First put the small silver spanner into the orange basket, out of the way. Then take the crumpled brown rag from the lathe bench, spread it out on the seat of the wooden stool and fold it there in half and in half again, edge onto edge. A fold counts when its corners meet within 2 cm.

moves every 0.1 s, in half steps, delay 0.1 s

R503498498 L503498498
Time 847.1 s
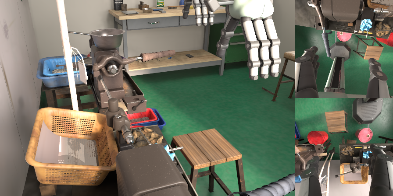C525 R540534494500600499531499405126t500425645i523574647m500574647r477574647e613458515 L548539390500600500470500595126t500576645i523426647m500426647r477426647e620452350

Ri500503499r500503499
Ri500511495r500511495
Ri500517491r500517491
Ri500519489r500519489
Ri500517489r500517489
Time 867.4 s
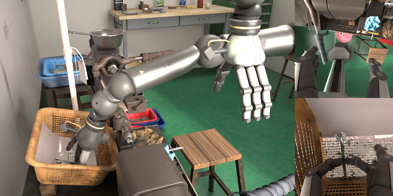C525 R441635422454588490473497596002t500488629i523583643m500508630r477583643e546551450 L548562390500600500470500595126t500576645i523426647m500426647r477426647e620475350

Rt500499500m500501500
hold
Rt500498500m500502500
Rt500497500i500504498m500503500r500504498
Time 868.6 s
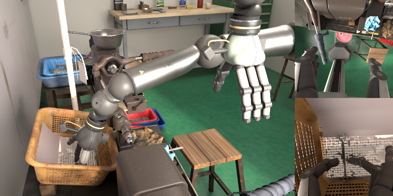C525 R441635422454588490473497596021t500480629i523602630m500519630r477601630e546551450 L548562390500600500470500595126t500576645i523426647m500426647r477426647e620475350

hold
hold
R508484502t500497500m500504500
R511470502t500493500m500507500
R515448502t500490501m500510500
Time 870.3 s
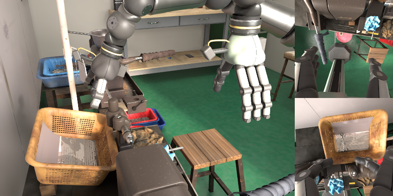C525 R460579428460591492481501598050t500465630i523602629m500533632r477603629e554510472 L548562390500600500470500595126t500576645i523426647m500426647r477426647e620475350

R515470502
R509484499
hold
hold
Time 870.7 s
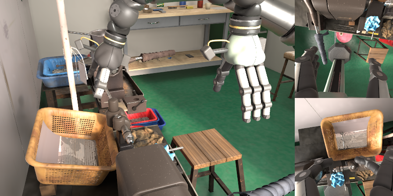C525 R461575429461592492482501598050t500465630i523602629m500533632r477603629e555508472 L548562390500600500470500595126t500576645i523426647m500426647r477426647e620475350

hold
hold
R502498499
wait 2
R502498499
hold
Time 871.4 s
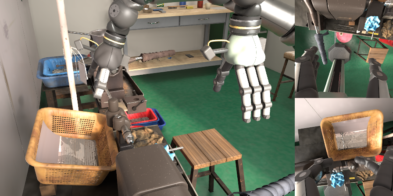C525 R461575429461592492482501598050t500465630i523602629m500533632r477603629e555508471 L548562390500600500470500595126t500576645i523426647m500426647r477426647e620475350

hold
Rt500497502m500503502
Rt500481507m500519508
Rt500456506i500500499m500545507
Rt500444497m500560497r500500499
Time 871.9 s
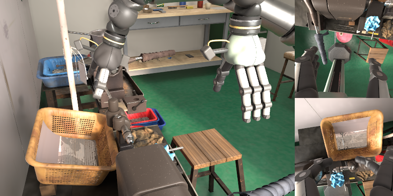C525 R461575429461592492482501598068t500457635i523602629m500543638r477603629e555508471 L548562390500600500470500595126t500576645i523426647m500426647r477426647e620475350

Rt500449488m500551488r500501498
Rt500466486r500500499
hold
hold
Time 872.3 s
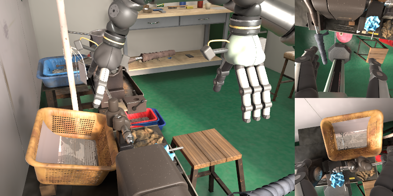C525 R461575429461592492482501598126t500403629i523602629m500600630r477602629e555508471 L548562390500600500470500595126t500576645i523426647m500426647r477426647e620475350

hold
R510498505499506498500t500502503i500496503m500496503r500496503
R516498514498512497500t500507506i500492505m500492505r500492505
R524496523496518493500t500510509i500489507m500488507r500489507
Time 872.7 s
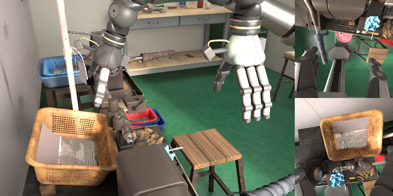C525 R462575429462592492484501599126t500398626i523602629m500601630r477602629e555508471 L548562390500600500470500595126t500576645i523426647m500426647r477426647e620475350

R532498532495524492500t500512510i500488508m500488508r500488508
R537498540494530490500t500512510i500488508m500489508r500488508
R541498545494534490500t500512509i500490507m500489508r500490507
R541498545495534489500t500513508i500490506m500488507r500490506
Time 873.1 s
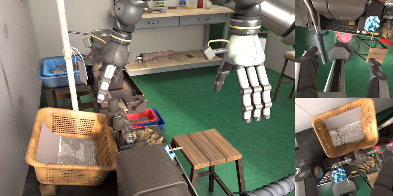C525 R468575437466594495502506600126t500409636i523589638m500588638r477589638e557507478 L548562390500600500470500595126t500576645i523426647m500426647r477426647e620475350

R542498544494534487500t500513507i500490506m500488506r500490506
R541498542492536488500t500513505i500489505m500488504r500489505e512492526
R541498545492534488500t500511502i500488503m500488502r500488503e513488525
R541498545494534487500t500507501i500489502m500490501r500489502e514490522
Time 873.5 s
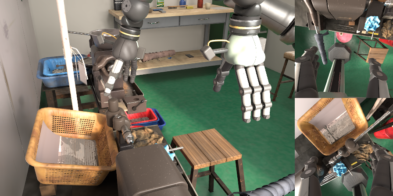C525 R476575447473596498530510595126t500423644i523577645m500574646r477577645e559506486 L548562390500600500470500595126t500576645i523426647m500426647r477426647e620475350

R541500545494534487500t500502500i500491501m500491500r500490501e514492522
R539502542495536489500i500491500m500491500r500491500
R536506538494536490500t500502500i500490500m500489500r500490500e511500524
R533510536494536490500t500506500i500489500m500489500r500489500e511498521
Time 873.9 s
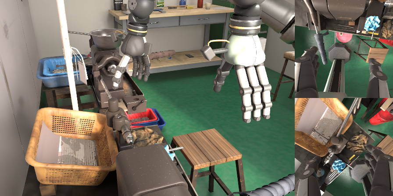C525 R485576458482598499558511581113t500429645i523562647m500560647r477562647e564504495 L548562390500600500470500595126t500576645i523426647m500426647r477426647e620475350

R530514536496534490500t500509500i500489500m500488500r500489500
R527518531497534492500t500511500i500488500m500489500r500489500
R524522527496536493500t500511500i500488500m500488500r500489500
R522526524496536493500t500511500i500488500m500488500r500488500
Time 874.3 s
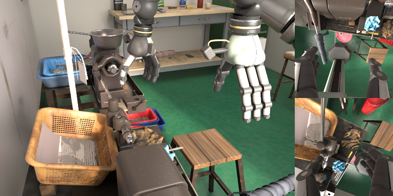C525 R491580466488599500578509562090t500438645i523549647m500546647r477549647e566507501 L548562390500600500470500595126t500576645i523426647m500426647r477426647e620475350

R519528523496536493500t500510500i500489500m500488500r500488500
R518532521497538495500t500511500i500488500m500488500r500488500
R516536518498538497500t500511500i500488500m500495500r500488500
R512538516500536496500t500512500i500495500m500495500r500495500
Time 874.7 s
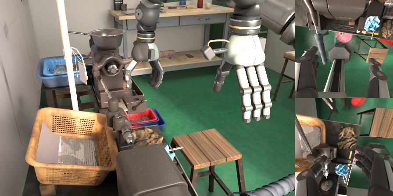C525 R495586470492600499591508541069t500448646i523537647m500534647r477537647e566510505 L548562390500600500470500595126t500576645i523426647m500426647r477426647e620475350

R510540512500536496500t500511500i500495500m500496500r500495500
R509544511498536497500t500510500i500497500r500497500
R508546509498538497500t500510500
R506546510500538496500t500504500i500499500r500499500e494518502
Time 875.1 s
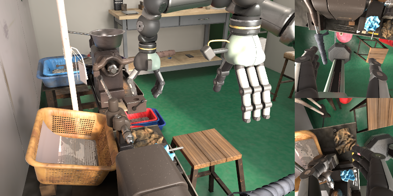C525 R497597474495600499599505510050t500461646i523530647m500529647r477529647e565517508 L548562390500600500470500595126t500576645i523426647m500426647r477426647e620475350

R505546508501536497500t500507498i500495499m500496499r500495499
R507546507499536498500t500502500i500499500m500499500r500499500
R507548507499536498500t500505500
R505546508499536498500t500507499i500498500m500498500r500498500
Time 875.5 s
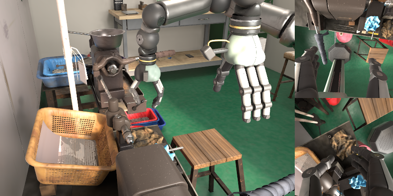C525 R498607476497600500599503485042t500467645i523527646m500526646r477527646e564521509 L548562390500600500470500595126t500576645i523426647m500426647r477426647e620475350

R505546508501538497500t500514496i500494498m500494498r500494498
R504542507501534497500t500501500i500501500m500501500r500501500
R506536506499528498500
R505524504499520498500t500495502
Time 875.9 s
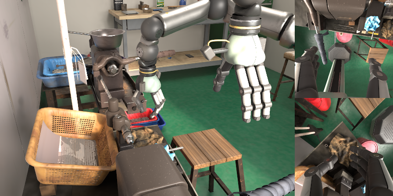C525 R498618478500600500590500456032t500474644i523525646m500525646r477525646e563527510 L548562390500600500470500595126t500576645i523426647m500426647r477426647e620475350

R504514502500512500500
R503506501500506500500
hold
hold
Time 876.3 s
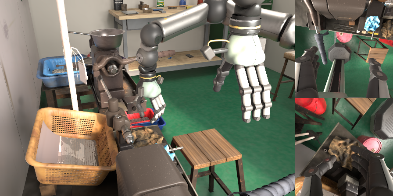C525 R499622479500600500586500448039t500471645i523528647m500527647r477528647e562529510 L548562390500600500470500595126t500576645i523426647m500426647r477426647e620475350

hold
hold
hold
R502496499
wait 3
R501506494
R497516488
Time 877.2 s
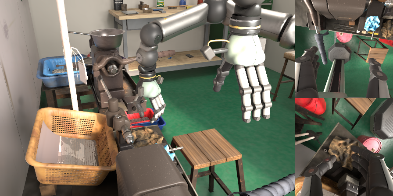C525 R498622479501600500586499448039t500471645i523528647m500527647r477528647e562529510 L548562390500600500470500595126t500576645i523426647m500426647r477426647e620475350

R493528481
R489536476
R489540476
R491538482
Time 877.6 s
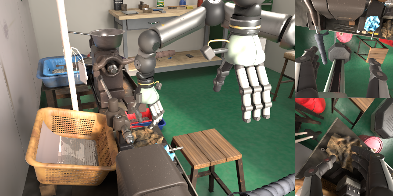C525 R496628475501600500586499449039t500471645i523528647m500527647r477528647e559531506 L548562390500600500470500595126t500576645i523426647m500426647r477426647e620475350

R497534488
R500532493
R502528496
R502520499
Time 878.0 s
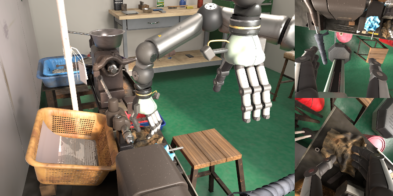C525 R495637472501600500586499449039t500471645i523528647m500527647r477528647e556536503 L548562390500600500470500595126t500576645i523426647m500426647r477426647e620475350

R502508499501500502500
hold
hold
hold
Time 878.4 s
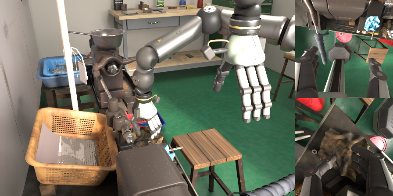C525 R495639472500600500586500449039t500471645i523528647m500527647r477528647e556537503 L548562390500600500470500595126t500576645i523426647m500426647r477426647e620475350

R503498501
R503502501
R502506499
R502508499
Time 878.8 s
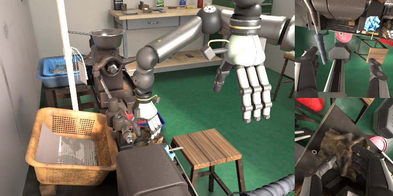C525 R495640472500600500586500449039t500471645i523528647m500527647r477528647e556538503 L548562390500600500470500595126t500576645i523426647m500426647r477426647e620475350

R502508499
R503506498
R504506500
R502498499
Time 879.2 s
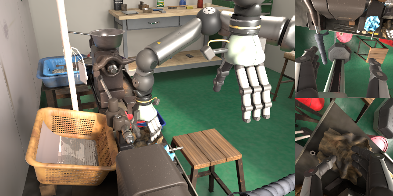C525 R495642472500600500586500449039t500471645i523528647m500527647r477528647e556538502 L548561390500600500470500595126t500576645i523426647m500426647r477426647e620475350

R503496501
hold
hold
R503498498
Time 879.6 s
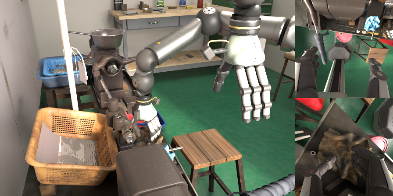C525 R495642472500600500586500449039t500471645i523528647m500527647r477528647e556538502 L548562390500600500470500595126t500576645i523426647m500426647r477426647e620475350

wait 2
Rt500504500i500497500m500497500r500497500
R503500501t500505500i500495500m500495500r500495500
Rt500505500
Rt500505500i500495500m500495500r500495500
R503502498t500505500i500495500m500495500r500495500
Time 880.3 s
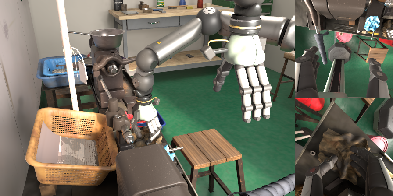C525 R495642472500600500586500449031t500475645i523524647m500523647r477524647e556538502 L548562390500600500470500595126t500576645i523426647m500426647r477426647e620475350

Rt500505500i500495500m500495500r500495500
Rt500505500i500495500m500495500r500495500
R503502501t500505500i500495500m500495500r500495500
Rt500505500i500495500m500495500r500495500
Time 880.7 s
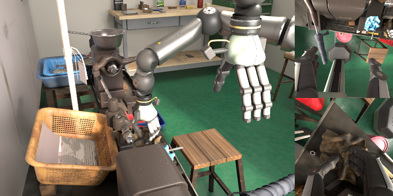C525 R495642472500600500586500449019t500480645i523518647m500517647r477517647e556538502 L548562390500600500470500595126t500576645i523426647m500426647r477426647e620475350

Rt500505500i500495500m500495500r500495500
Rt500505500i500495500m500495500r500495500
Rt500505500i500495500m500495500r500495500
Rt500504500i500495500m500495500r500495500
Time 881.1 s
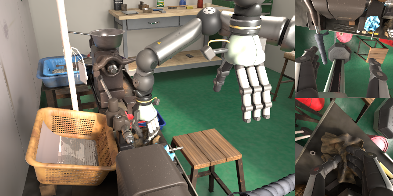C525 R495642472500600500586500449010t500485645i523513647m500512646r477513647e556538502 L548562390500600500470500595126t500576645i523426647m500426647r477426647e620475350

Rt500504500i500495500m500495500r500495500
Rt500504500i500495500m500495500r500495500
Rt500504500i500495500m500495500r500495500
Rt500504500i500495500m500495500r500495500
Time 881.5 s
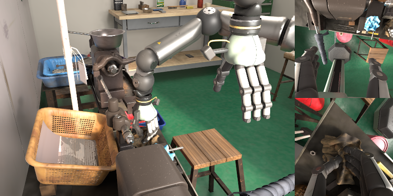C525 R495642472500600500586500449001t500489645i523507647m500507647r477506647e556538502 L549562390500600500470500595126t500576645i523426647m500426647r477426647e620475350

R504500500t500505500i500495500m500494500r500495500
Rt500500499i500495500m500499500r500495500
R503502501t500504498i500499499m500496498r500498499
Rt500509496i500497498m500494497r500497498
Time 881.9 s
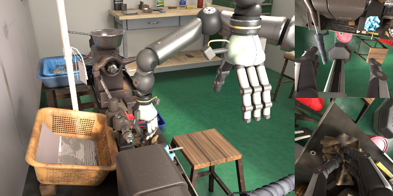C525 R495641472500600500586500449001t500488646i523502647m500507648r477502647e556538502 L548562390500600500470500595126t500576645i523426647m500426647r477426647e620475350

Rr500497498
Rm500493498
hold
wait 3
R504486500
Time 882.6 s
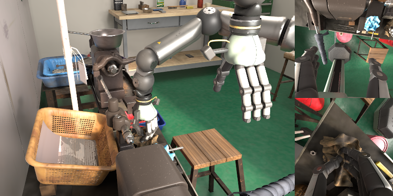C525 R495641472500600500586500449000t500489645i523501645m500507648r477500645e556538502 L548562390500600500470500595126t500576645i523426647m500426647r477426647e620475350

R506470501
R506446501
R510426505
R527418516
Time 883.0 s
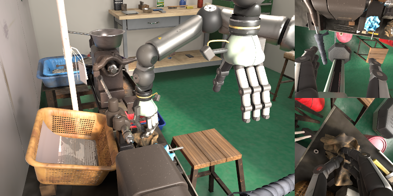C525 R495633473500600500586500449000t500491645i523500645m500508648r477499645e558534505 L548562390500600500470500595126t500576645i523426647m500426647r477426647e620475350

R545426530
R562458546
R574490557
R582510562e564518575
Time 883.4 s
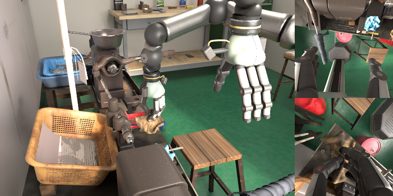C525 R506621481500600500586500448000t500491645i523500645m500508648r477499645e569532520 L549561390500600500470500595126t500576645i523426647m500426647r477426647e620475350

R582518562e570522572
R579528557
R576538556
R573546555500500500500
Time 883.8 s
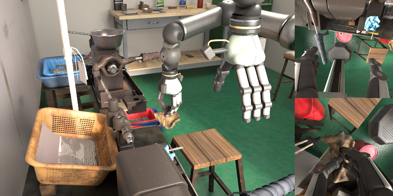C525 R523627494500600500586500449000t500491645i523500645m500508648r477499645e585539535 L548561390500600500470500595126t500576645i523426647m500426647r477426647e620475350

R570552550
R566560548
R563562547
R563562547e561528525
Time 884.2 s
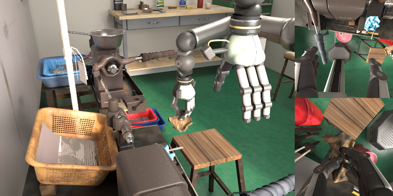C525 R538639506500600500586500449000t500491645i523500645m500508648r477499645e600550543 L548561390500600500470500595126t500576645i523426647m500426647r477426647e620475350

R563564547e559516522
R562564546e551506517
R563564547
R557560544
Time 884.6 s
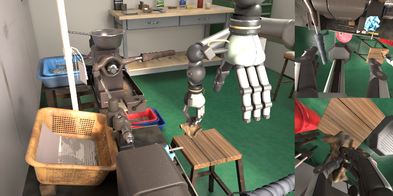C525 R552654517500600500586500449000t500491645i523500645m500508648r477499645e613552547 L548562390500600500470500595126t500576645i523426647m500426647r477426647e620475350

R551556539
R546556532
R543558530
R532556525e487490499
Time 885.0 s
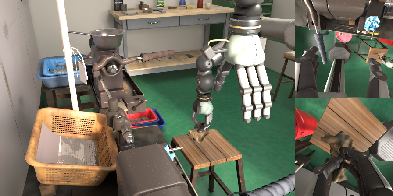C525 R561666524500600500586500449000t500491645i523500645m500508648r477499645e618552548 L548561390500600500470500595126t500576645i523426647m500426647r477426647e620475350

R526556519e472484497
R519552511e463488495
R512546507e461500491
R504538502e463506490
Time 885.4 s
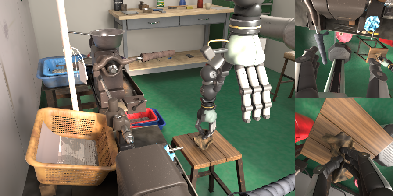C525 R567679529500600500586500449000t500491645i523500645m500508648r477499645e613550547 L548562390500600500470500595126t500576645i523426647m500426647r477426647e620475350

R502526499
R502514499
hold
hold
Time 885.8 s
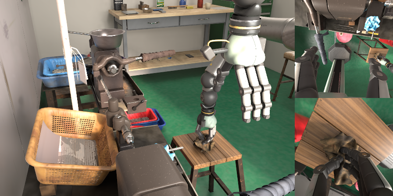C525 R567686529500600500586500449000t500491645i523500645m500508648r477499645e608551546 L548562390500600500470500595126t500576645i523426647m500426647r477426647e620475350

hold
hold
R502500499
R502504499
R502508499
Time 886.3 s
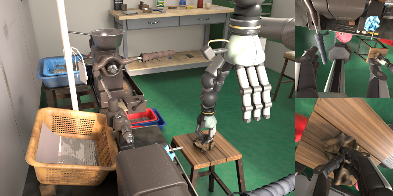C525 R567686529500600500586500449000t500491645i523500645m500508648r477499645e608551546 L548562390500600500470500595126t500576645i523426647m500426647r477426647e620475350

R502508499
R502508499
R502508499
R502508499
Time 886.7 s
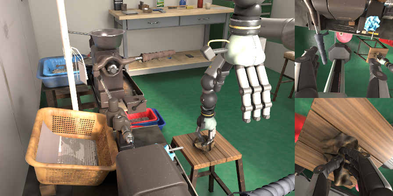C525 R567688529500600500586500449000t500491645i523500645m500508648r477499645e606552545 L548562390500600500470500595126t500576645i523426647m500426647r477426647e620475350

R502506499
R502498499
hold
hold
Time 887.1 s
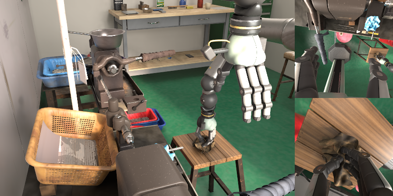C525 R567689529500600500586500449000t500491645i523500645m500508648r477499645e605552545 L548562390500600500470500595126t500576645i523426647m500426647r477426647e620475350

hold
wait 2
R502496499
R502492499t500502498i500505501m500498498r500506501
Rt500490500i500517502m500510499r500516502
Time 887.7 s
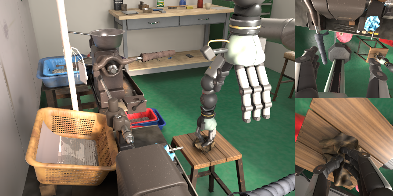C525 R567689529500600500586500449000t500491645i523501645m500508648r477500645e605552545 L548562390500600500470500595126t500576645i523426647m500426647r477426647e620475350

Rt500481500i500526501m500513498r500520501
Rt500480501i500521501m500516499r500523501
Ri500515500m500514500r500517500
hold
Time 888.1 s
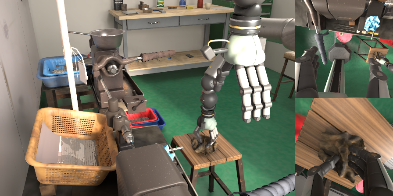C525 R567688529500600500586500449028t500475645i523523647m500521646r477520647e606552545 L548562390500600500470500595126t500576645i523426647m500426647r477426647e620475350

Rt500497500
hold
R502496499t500499500i500501500m500502500r500501500
R502488499t500496500i500504500m500505500r500505500
R501476502t500492500i500508500m500508500r500508500
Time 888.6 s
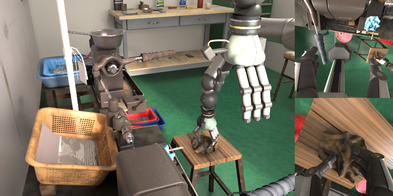C525 R567688529500600500586500449040t500470645i523528647m500528647r477528647e606552545 L548562390500600500470500595126t500576645i523426647m500426647r477426647e620475350

R502462503t500489500i500511500m500511500r500511500
R507454507t500488500i500512500m500512500r500512500
R512456516t500487500i500512500m500512500r500512500
R515462524t500487500i500512500m500512500r500512500
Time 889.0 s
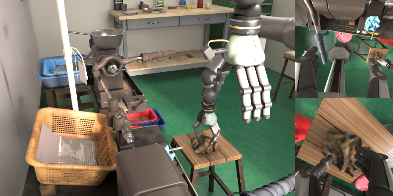C525 R568681530500600500586500449058t500461645i523538647m500538647r477538647e612550547 L548562390500600500470500595126t500576645i523426647m500426647r477426647e620475350

R514474522t500487500i500512500m500512500r500512500
R511484514t500487500i500512500m500512500r500512500
Rt500487500i500512500m500512500r500512500
R501496502t500486500i500512500m500512500r500512500
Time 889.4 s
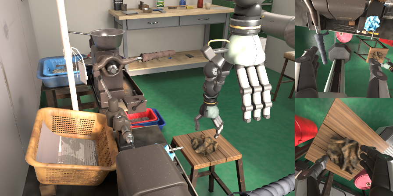C525 R571675534500600500586500449087t500447646i523552647m500552647r477552647e619547548 L548562390500600500470500595126t500576645i523426647m500426647r477426647e620475350

Rt500489499i500510499m500510499r500510499
hold
Rt500496499
Rr500501500
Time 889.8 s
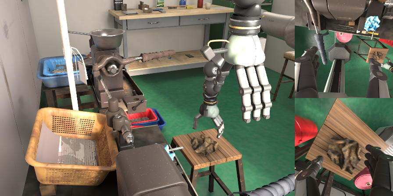C525 R570675535500600500586500449112t500435645i523564646m500564647r477565646e620547548 L548562390500600500470500595126t500576645i523426647m500426647r477426647e620475350

Ri500501500m500501500
hold
hold
hold
R500506493500498500500t500503500i500497500m500497500r500497500
